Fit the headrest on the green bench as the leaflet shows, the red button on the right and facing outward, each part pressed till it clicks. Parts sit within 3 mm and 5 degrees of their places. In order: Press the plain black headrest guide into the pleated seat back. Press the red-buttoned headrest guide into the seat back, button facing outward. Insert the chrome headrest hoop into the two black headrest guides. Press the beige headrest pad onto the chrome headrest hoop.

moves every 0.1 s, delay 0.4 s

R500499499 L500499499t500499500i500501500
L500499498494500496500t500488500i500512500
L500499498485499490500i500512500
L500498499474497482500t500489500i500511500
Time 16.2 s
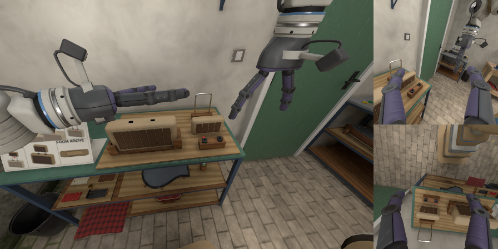C538 R546539317500600500404500474126t500426646i500574647e585475277 L488526314582507557556474422126t500575646i500426647e385549265 E485538

L501498499463496475500t500493500i500511500
L501499498457496470500t500494500i500511500
L500499498455496469500t500495500i500511500
L500499499455497469500t500494500i500511500
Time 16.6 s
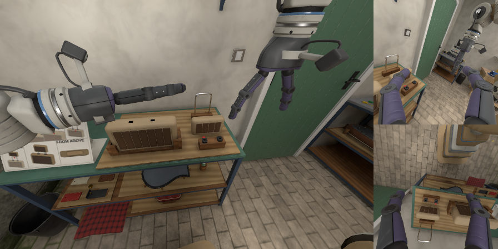C538 R546539317500600500404500474126t500426646i500574647e585475277 L488526314582507557552450431108t500563646i500438647e385550265 E485538

L500498499455496469500t500493500i500511500
L501498498454496469500t500492500i500511500
L501499498454496469500t500492500i500511500
L500499499455496469500t500492500i500511500
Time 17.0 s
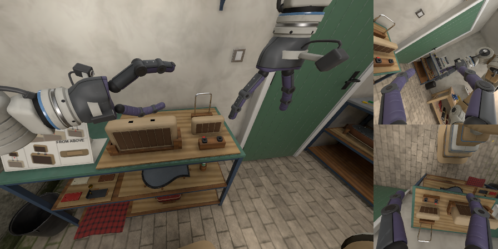C538 R546539317500600500404500474126t500426646i500574647e585475277 L488526314582507557520403483088t500555646i500451647e386552266 E485538

L500498499456496469500t500492500i500505500
L500499498454496469500t500492500i500504500
L500499498454496469500t500490500
L500498499455496469500t500497499i500509498
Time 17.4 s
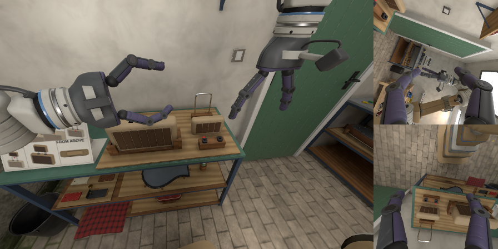C538 R546539317500600500404500474126t500426646i500574647e585475277 L488526314582507557474416548065t500545646i500464647e387553267 E485538

L500498499454496468500t500487497i500523494
L500499499454496469500t500494499i500507499
L501499498455497470500t500499500i500493501
L501498498455497469500
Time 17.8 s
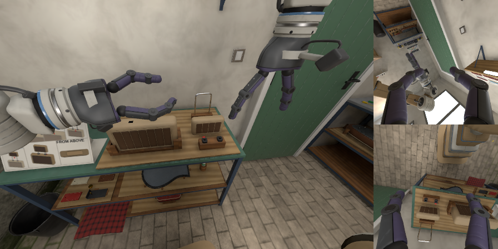C538 R546539317500600500404500474126t500426646i500574647e585475277 L488526314582507557445482581050t500535646i500468647e389554268 E485538

L500499499456496469500t500503501
L500499499455496469500
L500499499455496469500
L500498498460497473500
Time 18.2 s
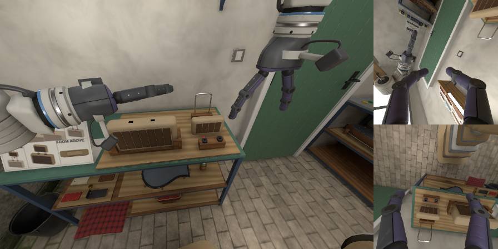C538 R546539317500600500404500474126t500426646i500574647e585475277 L488525314582507556451560563043t500532645i500472646e390555268 E485538

L500499498470497479500
L500499499481498487500
hold
hold
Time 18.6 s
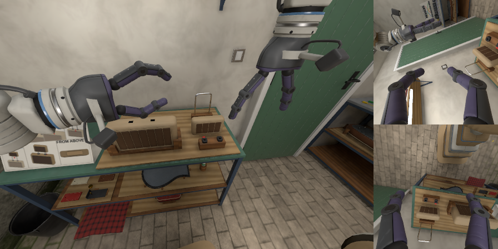C538 R546539317500600500404500474126t500426646i500574647e585475277 L488526314582507557486599508048t500532646i500468646e391557269 E485538

L500498498
hold
hold
R500496498 L500496499
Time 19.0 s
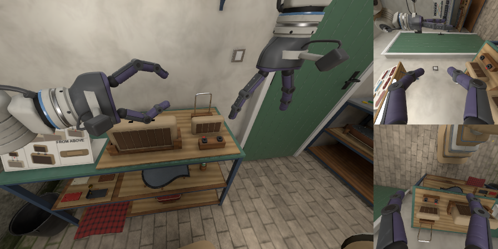C538 R546539317500600500404500474126t500426646i500574647e585475277 L488526314582507557497600491048t500532646i500468646e392557269 E485538

R500491498e499493501 L500491499e500493499
R500486498e500487502 L500486498e500488498
R500482499e500482502 L500482498e500484498
R501479499e498480501 L501479498e500481499
R500475499e496478500 L500475499e500477500
R500471498e493476498 L500471499e500473501
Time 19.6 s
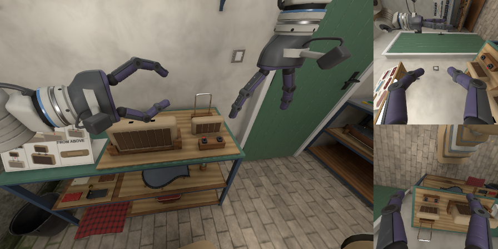C538 R546538317500600500404500474126t500426646i500574647e585475277 L488525314582507557497600492048t500532646i500468646e391556269 E485538

R500474498e495477499 L500474498e500476500
R500476499e497478500 L500476498e501479500
R500478499e498479502 L500477498e501480499
R500477499e498479502 L501477499e500479499
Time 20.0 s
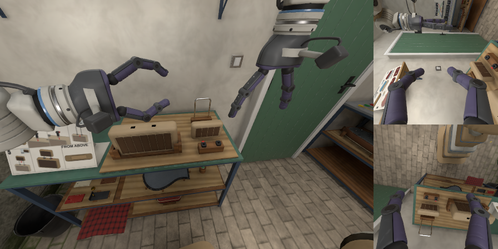C538 R545537317500600500404500474126t500426646i500574647e583475277 L487524315582507557497600492048t500532646i500468646e391555269 E485538

R500477498e498479501 L501477499e500479499
R500478498e499479501 L500477498e500480499
R500479498e498480502 L500478498e500481499
R500478499e498480502 L500478498e500481499
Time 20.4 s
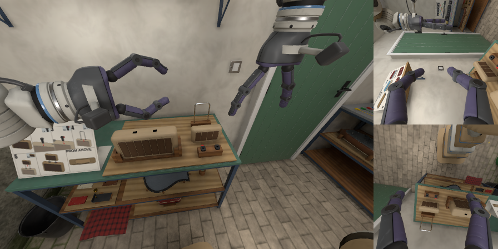C538 R545537318500600500404500474126t500426646i500574647e583475277 L487524315582507557497600491048t500532646i500468646e391555270 E485538

R500478499e498479501 L500478499e500480499
R500477499e498479501 L500477499e500479500
R500479498e499480502 L500478498e500481499
R500479498e499480502 L500478498e501481500
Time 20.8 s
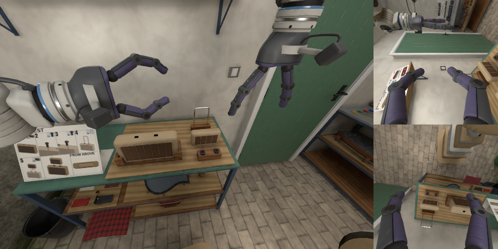C538 R545537318500600500404500474126t500426646i500574647e583475277 L487524316582507557497600492048t500532646i500468646e391555270 E485538

R500478498e498479502 L500478498e501481500
R500476499e497478501 L501477498e500479500
R500477499e497479501 L500477498e500479500
R500479498e499480502 L500478499e500481499
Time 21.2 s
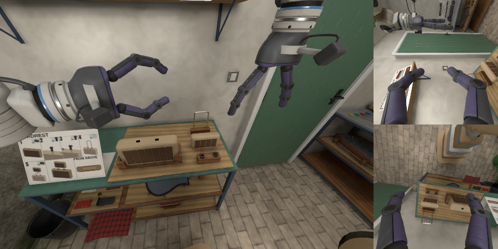C538 R545537318500600500404500473126t500426646i500574647e583475277 L487524316582507557497600492048t500532646i500468646e391555270 E485538

R500479498e499480502 L500479499e500481499
R501478499e498479502 L500478499e500480500
R501479499e498480502 L500478498e500481500
R500480498e500480503 L500479498e500482499
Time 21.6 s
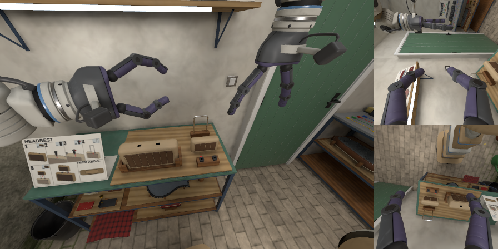C538 R545537318500600500404500474126t500426646i500574647e583475277 L487524316582507557497600492048t500532646i500468646e391555270 E485538

R500485498e503482505 L501485498e500487498
R500489498e502488504 L501490498
L500495498
hold
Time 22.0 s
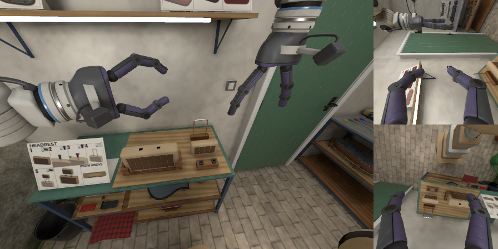C538 R545538318500600500404500474126t500426646i500574647e583475278 L487524316582507557497600492048t500532646i500468646e391556270 E485538

hold
hold
hold
B503496497
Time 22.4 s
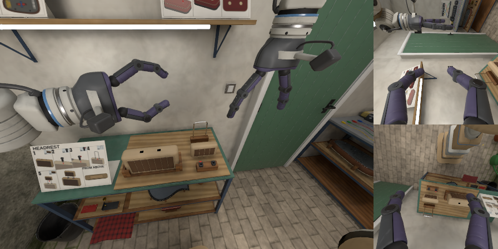C538 R545539318500600500404500473126t500426646i500574647e584475278 L487526316582507557497600492048t500532646i500468646e391557269 E485538

B508489492
B514480485
L505499503 B520470479
B525462473
B529455468
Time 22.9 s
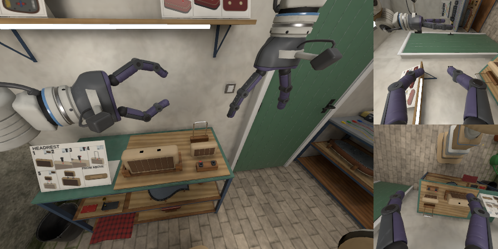C538 R545538318500600500404500474126t500426646i500574647e585475280 L487526316582507557497600492048t500532646i500468646e393557271 E485538

B533449464
B535447462
B537443459
B536445460
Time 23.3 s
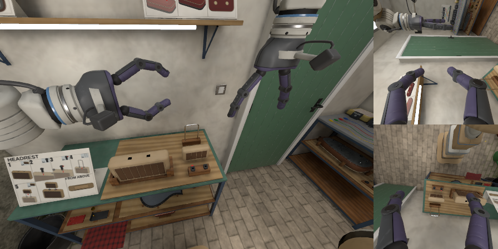C538 R546539319500600500404500474126t500426646i500574647e588475281 L488526317582507557497600491048t500532646i500468646e395557274 E485538

B536446461
B534448463
B530453467
B526461473
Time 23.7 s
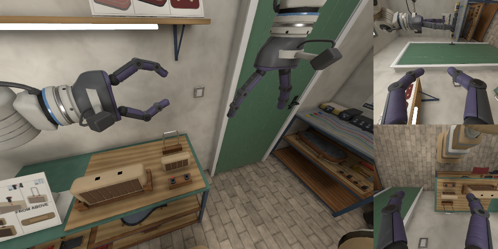C538 R545539318500600500404500473126t500426646i500574647e587475279 L487526316582507557497600491048t500532646i500468646e394557273 E485538

B521469478
B515479484
B509487491
hold
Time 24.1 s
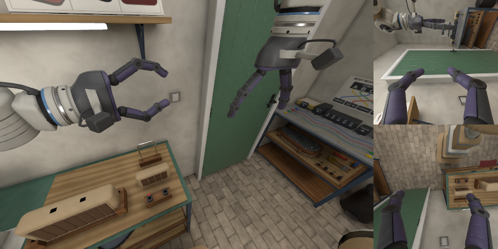C538 R545539318500600500404500474126t500426646i500574647e586475278 L487526315582507557497600491048t500532646i500468646e392556271 E485538

hold
hold
hold
hold
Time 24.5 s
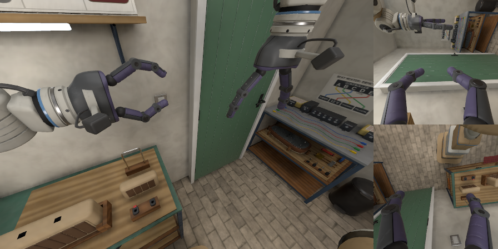C538 R544539317500600500404500474126t500426646i500574647e583475277 L486526315582507557497600492048t500532646i500468646e390557268 E485538

E507505
L500499498 E527522
E552542
E566554
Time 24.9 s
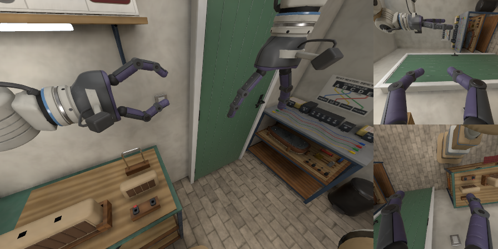C538 R545539318500600500404500474126t500426646i500574647e584475279 L487525316582507557497600492048t500532646i500468646e391557270 E485538

E559548
hold
hold
hold
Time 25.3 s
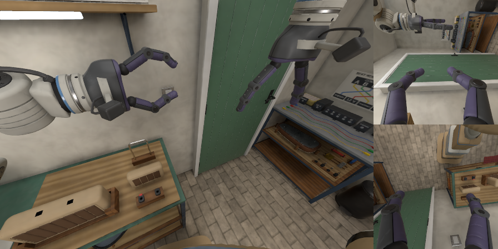C544 R556537313500600500401500486126t500426646i500574647e589473268 L498524318589507546496600492048t500532646i500468646e397555284 E492544

hold
hold
hold
hold
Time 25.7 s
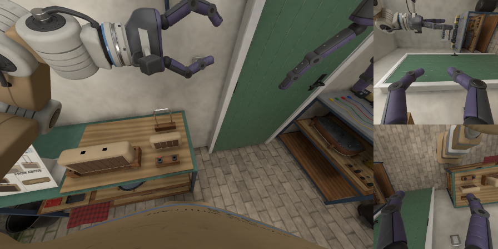C552 R569534305500600500400500503126t500426646i500574647e595471255 L513521319595507531495600493048t500532646i500468646e407552302 E502552

L498508499497499501500
L496519500494497501500
R499499498 L494532501490495502500
L491542502487494504500
L489547502485493504500
L488549502484493504500
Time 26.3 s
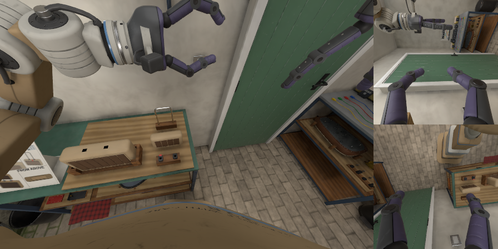C552 R569534305500600500400500503126t500426646i500574647e595471255 L513524319595509531494599490048t500532646i500468646e407554302 E502552

L487550503484493504500
L486550503484493504500
L486550503484492504500
L486550504484492505500
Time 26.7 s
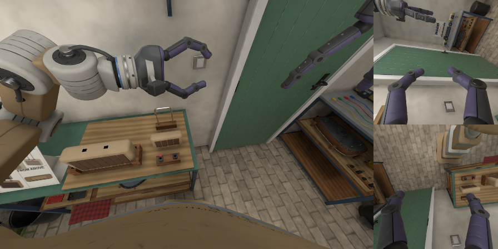C552 R569534305500600500400500503126t500426646i500574647e595471255 L509542321591519537492595470048t500532646i500468646e402562297 E502552

L486550504484493505500
L486549503484493504500
L486549503485493504500
L486549504485493504500
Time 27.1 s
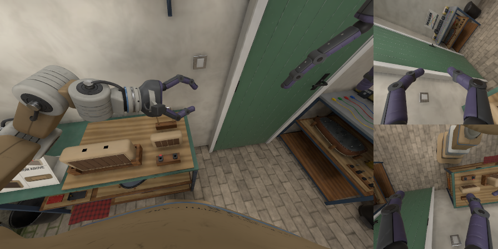C552 R569534305500600500400500503126t500426646i500574647e595471255 L502567323584535540491583445048t500532646i500468646e398571290 E502552

L486549503485493504500
L487549503485493504500
L488549503486493504500
L488549503486493504500
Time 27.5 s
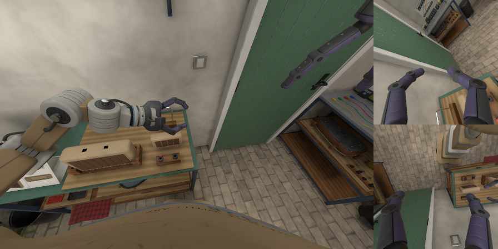C552 R569534305500600500400500503126t500426646i500574647e595471255 L497587325579548539493569428048t500532646i500468646e395578283 E502552

L488550502486493504500
L489551502485493504500
L490549502486494504500
L491549502487494504500
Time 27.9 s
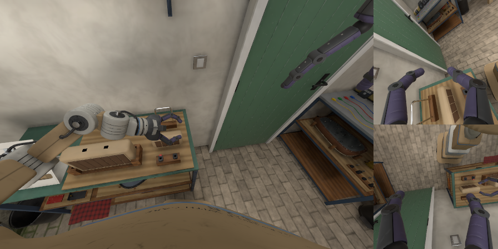C552 R569534305500600500400500503126t500426646i500574647e595471255 L491609327573560534498552414048t500532646i500468646e394583278 E502552

L492551502487493504500
L493550501487493504500
L493551501486493504500
L494546502487494504500
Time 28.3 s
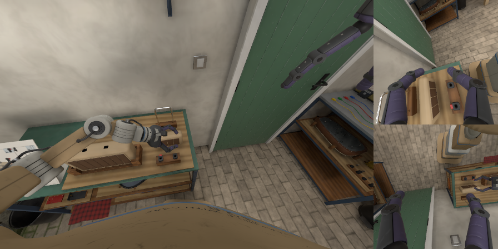C552 R569534305500600500400500503126t500426646i500574647e595471255 L486632328566570526504532405048t500532646i500468646e398587276 E502552

L494541501489495504500
L495534500492496503500
L497524500494497502500
L498515499496497502500
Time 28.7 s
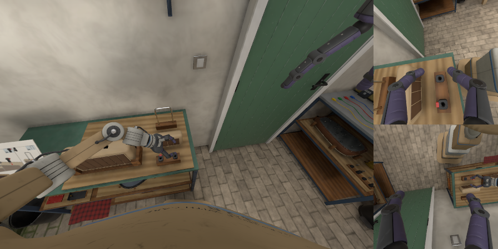C552 R569534305500600500400500503126t500426646i500574647e595471255 L483655329560578517512512402048t500532646i500468646e406590277 E502552

L498507499
hold
hold
L500498499
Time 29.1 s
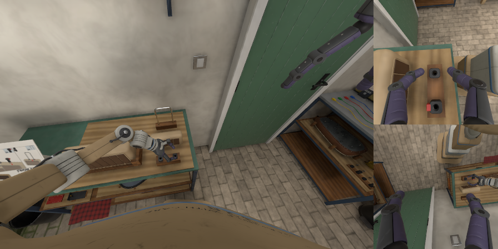C552 R569534305500600500400500503126t500426646i500574647e595471255 L481668330557581510517501401048t500532646i500468646e413591280 E502552

hold
hold
L500498499
L501497499
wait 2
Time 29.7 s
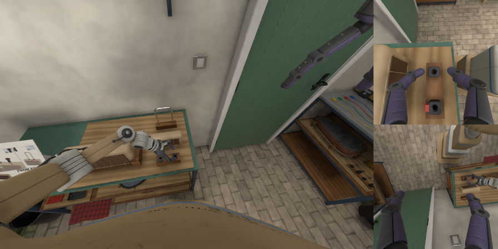C552 R569534305500600500400500503126t500426646i500574647e595471255 L481670330556582511518500402048t500532646i500468646e413591280 E502552

hold
L500506501500501500500
L501514503
L502519503500501500500
L501521501
L500517499
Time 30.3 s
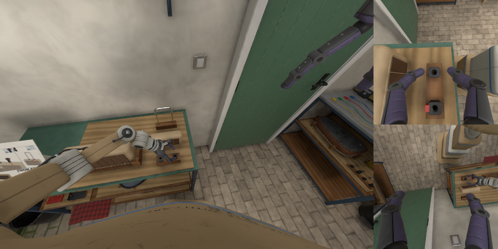C552 R569534305500600500400500503126t500426646i500574647e595471255 L481669330556582511518500402048t500532646i500468646e415591281 E502552

L500511499
L500505498
hold
hold
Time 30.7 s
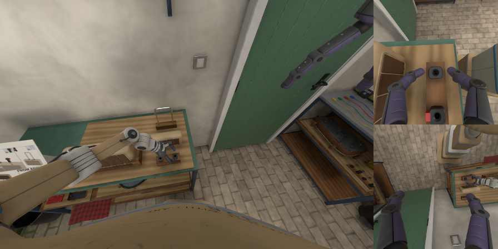C552 R569534305500600500400500503126t500426646i500574647e595471255 L482678331557582509517500401048t500532646i500468646e422590283 E502552

Lt500494500i500505500
Lt500488500i500511500
Lt500488500i500511500
Lt500497499i500504499
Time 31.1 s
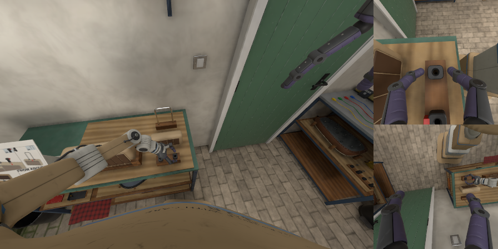C552 R569534305500600500400500503126t500426646i500574647e595471255 L482681331556582510517500401048t500532646i500468646e424590284 E502552

Lt500489496i500518494
Lt500478490i500533485
Lt500471486i500540479
hold
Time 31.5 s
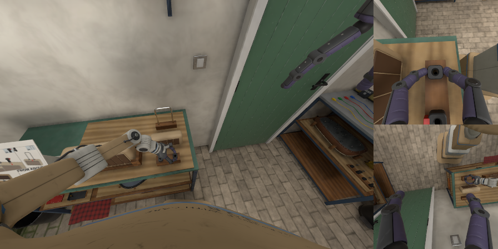C552 R569534305500600500400500503126t500426646i500574647e595471255 L482681331556582510517500401031t500523646i500475646e424590284 E502552

Lt500471486i500539479
Lt500472487i500540479
hold
hold
